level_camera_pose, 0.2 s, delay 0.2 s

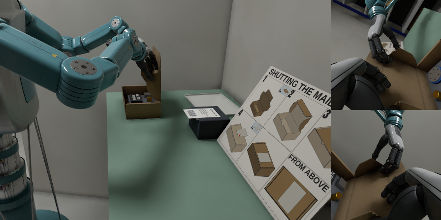R -38 297 1027, 42 85 31, 7 -37 92, 44, tips 16 16 125, 21 75 125, 3 74 125. L -67 298 1169, 51 85 -12, -43 37 82, 44, tips 15 -16 125, 21 -75 125, 3 -75 125. Base. Camera 476, 2 40 92, 100 -4 0
R490574507542585531507463592044t500500500i500500500m500500500 L483574542551585488457537582044t500500500i500500500m500500500 B500500500

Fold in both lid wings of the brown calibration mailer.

R485563506542586530518460590033t500509499i500496500m501499500 L477567543550585485453541578038t503494499
